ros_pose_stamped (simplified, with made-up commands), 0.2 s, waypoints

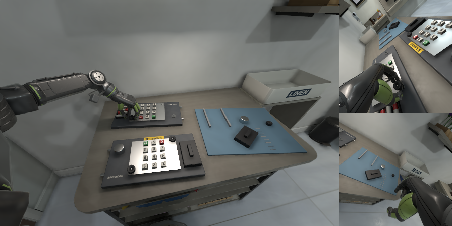R 351 -383 235, -1 0 -100, 100 0 -1, 28, tips 15 17 124, 15 77 125, 6 43 74, -10 40 66, -21 39 60. L 527 292 47, -1 1 -100, -29 96 1, 30, tips 15 -24 124, 23 -69 125, 7 -69 126, -10 -40 62, -21 -39 57. Base. Head 10 41. Camera 104 15 469, 75 14 -65, 18 -98 0
right_pose: {position: {x: 0.3510, y: -0.3833, z: 0.2353}, orientation: {x: -0.707, y: -0.707, z: 0.003, w: 0.005}}
right_gripper: {position: 0.0282}
right_thumb: {thumb_x: 0.0152, thumb_y: 0.0169, thumb_z: 0.1241}
right_index: {index_x: 0.0154, index_y: 0.0767, index_z: 0.1251}
right_middle: {middle_x: 0.0062, middle_y: 0.0434, middle_z: 0.0742}
right_ring: {ring_x: -0.0095, ring_y: 0.0400, ring_z: 0.0660}
right_little: {little_x: -0.0213, little_y: 0.0389, little_z: 0.0598}
left_pose: {position: {x: 0.5271, y: 0.2924, z: 0.0465}, orientation: {x: 0.144, y: -0.990, z: -0.004, w: 0.004}}
left_gripper: {position: 0.0297}
left_thumb: {thumb_x: 0.0149, thumb_y: -0.0242, thumb_z: 0.1243}
left_index: {index_x: 0.0235, index_y: -0.0688, index_z: 0.1251}
left_middle: {middle_x: 0.0066, middle_y: -0.0691, middle_z: 0.1256}
left_ring: {ring_x: -0.0095, ring_y: -0.0404, ring_z: 0.0621}
left_little: {little_x: -0.0211, little_y: -0.0391, little_z: 0.0566}
base: {forward: 0.0000, left: 0.0000, turn_left: 0.000}
head: {pan: 0.179, tilt: 0.710}

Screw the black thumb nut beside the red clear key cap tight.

right_pose: {position: {x: 0.3510, y: -0.3835, z: 0.2352}, orientation: {x: -0.707, y: -0.707, z: 0.002, w: 0.005}}
right_gripper: {position: 0.0284}
right_thumb: {thumb_x: 0.0153, thumb_y: 0.0168, thumb_z: 0.1245}
right_middle: {middle_x: 0.0062, middle_y: 0.0434, middle_z: 0.0745}
right_ring: {ring_x: -0.0095, ring_y: 0.0400, ring_z: 0.0661}
right_little: {little_x: -0.0215, little_y: 0.0389, little_z: 0.0601}
left_pose: {position: {x: 0.5265, y: 0.2913, z: 0.0463}, orientation: {x: 0.331, y: -0.944, z: 0.001, w: 0.000}}
left_gripper: {position: 0.0298}
left_thumb: {thumb_x: 0.0150, thumb_y: -0.0240, thumb_z: 0.1243}
left_index: {index_x: 0.0234, index_y: -0.0690, index_z: 0.1250}
left_ring: {ring_x: -0.0095, ring_y: -0.0403, ring_z: 0.0651}
left_little: {little_x: -0.0214, little_y: -0.0395, little_z: 0.0581}
